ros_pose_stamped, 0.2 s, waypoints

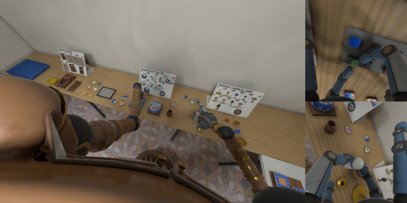R 569 -228 255, 65 37 -67, 50 -87 0, 26, tips 0 -22 178, 127 0 173, 0 23 179, -116 0 177. L 701 387 14, 11 9 -99, -49 -86 -13, 30, tips 0 25 162, 142 0 161, 0 -25 163, -146 0 158. Base. Head 18 57. Camera 101 19 1041, 51 17 -84, 31 -95 0
right_pose: {position: {x: 0.5691, y: -0.2283, z: 0.2552}, orientation: {x: -0.882, y: -0.235, z: -0.394, w: 0.104}}
right_gripper: {position: 0.0259}
right_thumb: {thumb_x: 0.0000, thumb_y: -0.0223, thumb_z: 0.1782}
right_index: {index_x: 0.1267, index_y: -0.0001, index_z: 0.1726}
right_middle: {middle_x: -0.0001, middle_y: 0.0232, middle_z: 0.1786}
right_ring: {ring_x: -0.1156, ring_y: -0.0001, ring_z: 0.1769}
left_pose: {position: {x: 0.7009, y: 0.3873, z: 0.0140}, orientation: {x: -0.964, y: 0.257, z: -0.039, w: 0.058}}
left_gripper: {position: 0.0296}
left_thumb: {thumb_x: 0.0000, thumb_y: 0.0246, thumb_z: 0.1623}
left_index: {index_x: 0.1423, index_y: 0.0000, index_z: 0.1609}
left_middle: {middle_x: 0.0002, middle_y: -0.0246, middle_z: 0.1630}
left_ring: {ring_x: -0.1455, ring_y: 0.0000, ring_z: 0.1575}
base: {forward: 0.0000, left: 0.0000, turn_left: 0.000}
head: {pan: 0.313, tilt: 0.999}

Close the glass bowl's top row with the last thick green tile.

right_pose: {position: {x: 0.5694, y: -0.2283, z: 0.2553}, orientation: {x: -0.883, y: -0.235, z: -0.394, w: 0.103}}
right_gripper: {position: 0.0114}
right_thumb: {thumb_x: 0.0000, thumb_y: -0.0123, thumb_z: 0.1734}
right_index: {index_x: 0.1300, index_y: -0.0001, index_z: 0.1702}
right_middle: {middle_x: 0.0002, middle_y: 0.0093, middle_z: 0.1716}
right_ring: {ring_x: -0.1155, ring_y: -0.0001, ring_z: 0.1769}
left_pose: {position: {x: 0.7010, y: 0.3873, z: 0.0116}, orientation: {x: -0.964, y: 0.256, z: -0.039, w: 0.061}}
left_gripper: {position: 0.0228}
left_thumb: {thumb_x: 0.0000, thumb_y: 0.0196, thumb_z: 0.1633}
left_index: {index_x: 0.1463, index_y: 0.0000, index_z: 0.1579}
left_middle: {middle_x: 0.0002, middle_y: -0.0186, middle_z: 0.1630}
head: {pan: 0.311, tilt: 1.000}
